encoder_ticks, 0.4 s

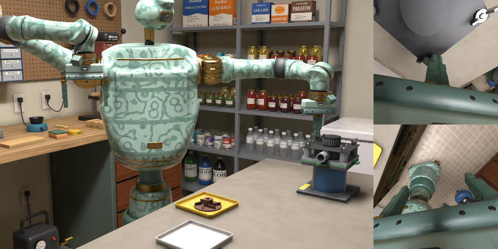R joints 146 54 -123 124 -93 100 -151, 363 -242 332, 0 0 -100, 0 -100 0, 110. L joints 82 94 -79 98 -123 106 -43, 351 560 196, -1 0 -100, -24 -97 0, 0. Torso joints 373. Base. Camera 1687 -214 493, -96 21 -18, 22 98 0
3706,2658,644,3459,996,3189,332,110,2985,3116,1144,3167,648,3258,1558,0,373,0,0,2048

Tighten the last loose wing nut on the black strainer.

3706,2658,644,3458,995,3188,331,110,3048,3162,1078,3199,653,3256,1544,0,373,0,0,2048
